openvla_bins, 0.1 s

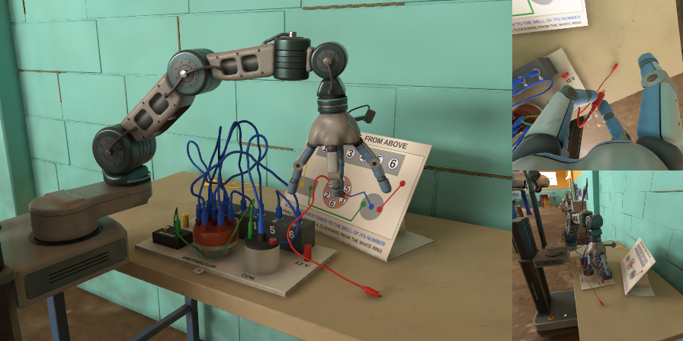R 170 35 1037, 10 96 26, -26 27 -93, 7, tips 0 -13 157, 97 0 156, 0 13 157, -97 0 156. Base. Camera 529, -2 -96 -27

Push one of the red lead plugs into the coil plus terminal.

117 136 135 132 125 145 0 128 128 128 128 128 128 128 128 128 128 128 128 128 128 128
